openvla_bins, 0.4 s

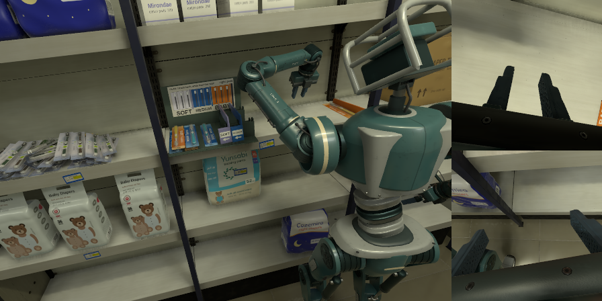R 871 219 1103, -19 40 90, 91 -27 31, 110. L 336 -259 1103, -1 57 82, 98 -17 13, 34. Base. Camera 1595, -9 -87 -48

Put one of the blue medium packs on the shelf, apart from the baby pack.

128 128 128 128 128 128 255 52 135 107 141 126 129 80 128 128 128
